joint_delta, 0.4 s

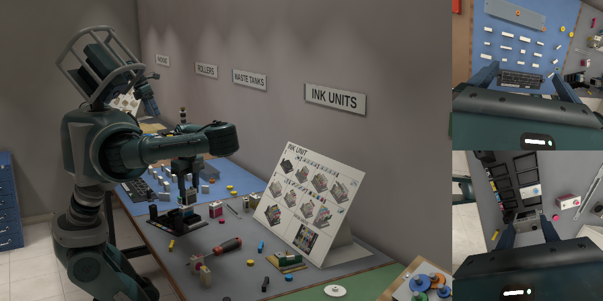R joints 103 42 -100 138 -84 82 -16, 283 -122 127, 0 0 -100, 94 35 0, 49. L joints -1 85 47 121 108 -111 35, 316 387 319, 33 -16 -93, -2 -99 16, 110. Torso joints 370. Base. Camera -214 -1623 703, 38 89 -27, 91 -40 -4

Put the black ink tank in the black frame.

R492293515428502474642488 L501501500499502500500500 B500500500
